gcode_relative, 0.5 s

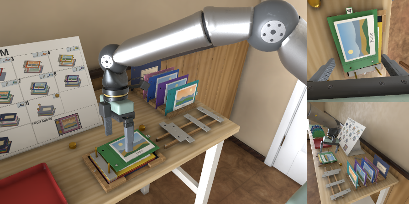R 525 407 64, -22 10 -97, -97 3 22, 110. Camera 51 685 536, 65 -54 -53, -61 -79 6

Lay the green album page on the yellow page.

G91 G1 X-12.7 Y8.4 Z-7.2 A-5.2 B-11.7 C2.7 S109.7
